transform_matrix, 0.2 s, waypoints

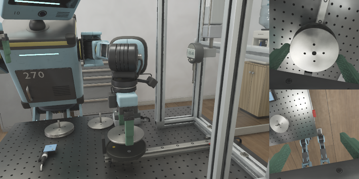R 431 -101 1131, 0 0 -100, 0 -100 0, 110. L 678 313 946, 0 -1 -100, 100 0 0, 104. Camera 1193 233 1225, -94 20 -29, 21 98 -2
right matrix: 1.000 -0.001 0.000 0.431 -0.001 -1.000 0.000 -0.101 0.000 0.000 -1.000 1.131; gripper: 0.110
left matrix: -0.005 1.000 -0.001 0.678 1.000 0.005 -0.009 0.313 -0.009 -0.001 -1.000 0.946; gripper: 0.104

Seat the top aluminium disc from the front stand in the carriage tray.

left matrix: -0.005 1.000 0.005 0.679 1.000 0.005 -0.004 0.313 -0.004 0.005 -1.000 0.931; gripper: 0.094
